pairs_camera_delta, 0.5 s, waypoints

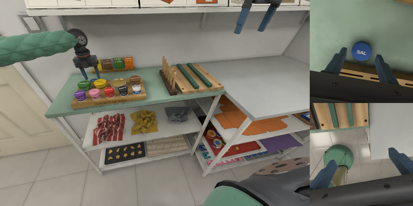R 358 -278 444, 0 75 67, 94 -22 25, 110. L -377 -158 716, 0 75 67, 98 -14 15, 60. Base. Camera 398, 0 -74 -67

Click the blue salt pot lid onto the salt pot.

R: position x=+0 y=+0 z=+0 | L: position x=+1 y=+16 z=+16 | base forward=+0 left=+0 turn_left=+0.0
